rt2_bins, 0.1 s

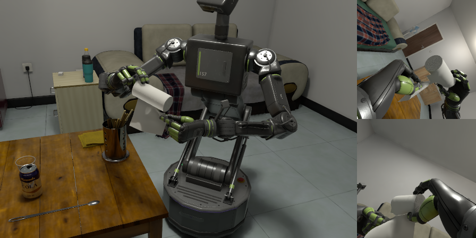R 601 -96 985, 43 85 -31, 17 26 95, 51, tips 15 10 124, 24 74 125, 7 77 126, -10 43 56, -22 42 51. L 599 -17 892, 3 -98 20, -100 -1 9, 0, tips 16 -39 125, 18 -52 126, 6 -45 63, -10 -43 56, -22 -42 51. Camera 1427 360 1323, -84 -33 -43, -39 92 5

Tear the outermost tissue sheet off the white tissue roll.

0 128 129 138 139 127 124 161 128 128 128 128 128 128 128 128 128 128 128 128 128 128 128 130 133 142 137 128 125 254 128 128 128 128 128 128 128 128 128 128 128 128 128 128 128
